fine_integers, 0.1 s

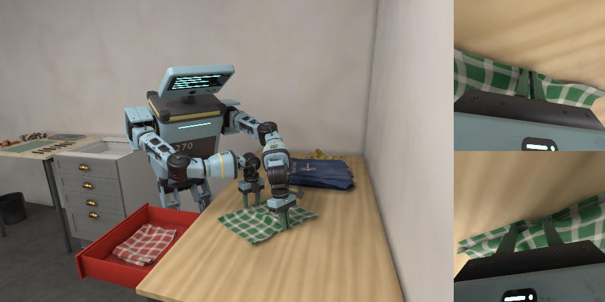R 459 121 838, -2 0 -100, 5 100 0, 50. L 681 133 836, 21 3 -98, 14 -99 0, 6. Base. Camera 1434 -523 1448, -84 46 -29, 49 87 -5
45890,12118,83788,-785,-31160,-27,5039,68060,13256,83580,-30975,-2168,-3350,600,0,0,0

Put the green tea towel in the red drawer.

45978,12167,83388,-787,-31153,-23,5039,68013,13268,83183,-30982,-2137,-3282,362,-5,-1,0
